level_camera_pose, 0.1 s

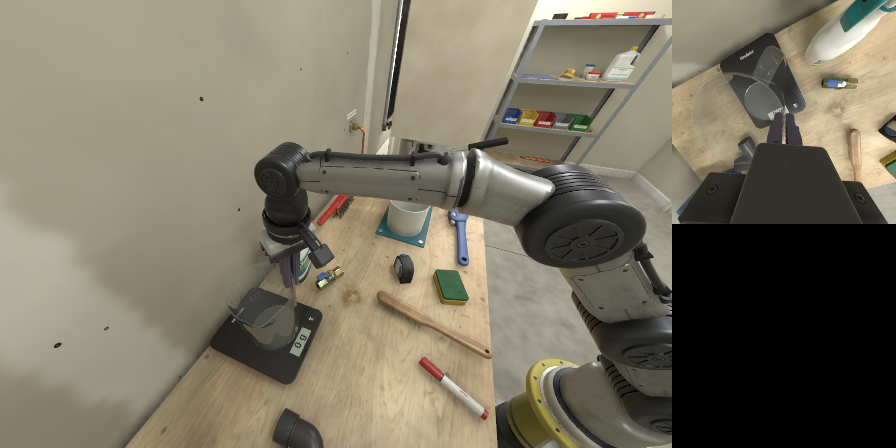R -89 369 261, -11 99 4, 80 6 60, 4. Camera 555, 0 65 76, 100 0 0
R478592315489599504580506560004

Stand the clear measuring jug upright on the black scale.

R472595320488599504580507560000
